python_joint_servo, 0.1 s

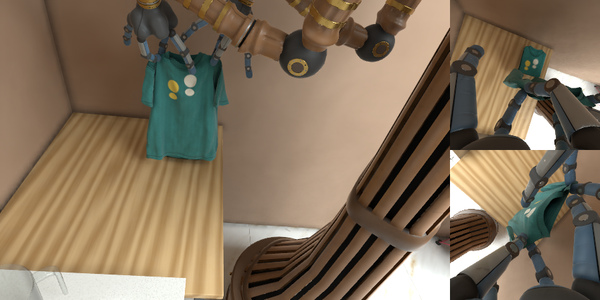R joints -35 6 -6 113 2 -99 89, 513 128 470, 24 24 -94, 67 -74 -2, 0, tips 0 -6 182, 116 0 177, 0 13 183, -123 0 175. L joints -44 18 66 108 7 -110 86, 638 247 463, 22 -32 -92, 22 -90 37, 0, tips 0 11 175, 115 0 177, -1 -8 173, -116 0 177. Torso joints 833. Camera -48 805 827, 44 -64 -63, -76 -64 12
right.servo_j([-0.603, 0.108, -0.099, 1.976, 0.039, -1.736, 1.560])
right.gripper.move(0.000)
right.move_thumb(0.000, -0.006, 0.182)
right.move_index(0.116, 0.000, 0.177)
right.move_middle(0.000, 0.013, 0.183)
right.move_ring(-0.123, 0.000, 0.175)
left.servo_j([-0.760, 0.316, 1.144, 1.880, 0.115, -1.917, 1.506])
left.gripper.move(0.000)
left.move_thumb(0.000, 0.011, 0.175)
left.move_index(0.115, 0.000, 0.177)
left.move_middle(-0.001, -0.008, 0.173)
left.move_ring(-0.116, 0.000, 0.177)
torso.move(0.833)

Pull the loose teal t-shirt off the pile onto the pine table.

right.servo_j([-0.599, 0.099, -0.097, 1.959, 0.050, -1.706, 1.548])
right.move_thumb(0.000, 0.013, 0.172)
right.move_middle(0.000, -0.014, 0.166)
right.move_ring(-0.129, 0.000, 0.171)
left.servo_j([-0.767, 0.305, 1.149, 1.863, 0.123, -1.889, 1.507])
left.move_thumb(0.000, 0.006, 0.172)
left.move_index(0.116, 0.000, 0.177)
left.move_middle(0.000, -0.001, 0.169)
